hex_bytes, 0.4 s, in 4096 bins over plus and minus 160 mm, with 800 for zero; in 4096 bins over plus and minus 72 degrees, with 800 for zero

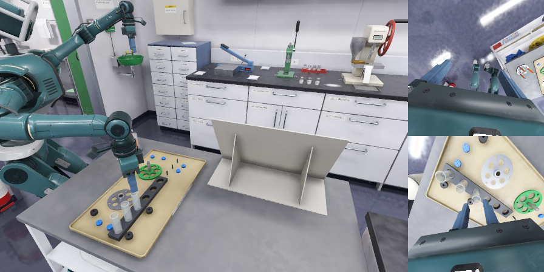R -232 473 541, 0 100 0, -45 0 89, 31. L -415 188 1381, 0 100 0, 38 0 -92, 110. Base. Camera 592, -1 49 87, 100 2 0

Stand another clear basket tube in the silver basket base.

801801853800800800B77800800800800800800000800800800
